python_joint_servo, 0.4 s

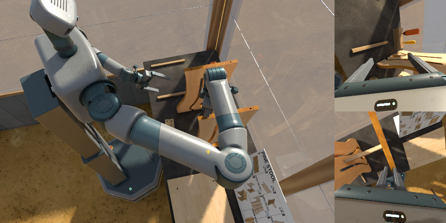R joints 91 62 -94 128 88 -89 116, 463 -313 1182, 0 -2 -100, -77 -64 1, 19. L joints 6 39 -63 123 158 58 -29, 448 112 913, 74 -27 -61, 58 -21 79, 128. Torso joints 937. Base. Camera 79 -661 2099, 22 43 -88, 85 -52 -5
right.servo_j([1.589, 1.088, -1.633, 2.241, 1.543, -1.545, 2.027])
right.gripper.move(0.019)
left.servo_j([0.097, 0.682, -1.103, 2.153, 2.754, 1.010, -0.507])
left.gripper.move(0.128)
torso.move(0.937)
base.move(0.000, 0.000, 0.000)

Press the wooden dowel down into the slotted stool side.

right.servo_j([1.591, 1.087, -1.629, 2.260, 1.528, -1.538, 2.055])
left.servo_j([0.100, 0.682, -1.103, 2.158, 2.761, 1.015, -0.510])
torso.move(0.935)
base.move(0.000, 0.000, 0.001)
